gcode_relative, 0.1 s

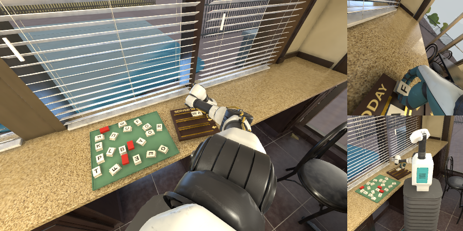R 211 -754 34, 1 -3 -100, -67 -74 2, 29, tips 15 25 124, 23 69 125, 6 69 125, -10 43 56, -22 42 51. Base. Head -56 46. Camera 35 -74 676, 39 -57 -72, -83 -56 0

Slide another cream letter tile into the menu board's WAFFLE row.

G91 G1 X0.0 Y-0.4 Z-0.3 A0.0 B0.0 C0.0 S14.1
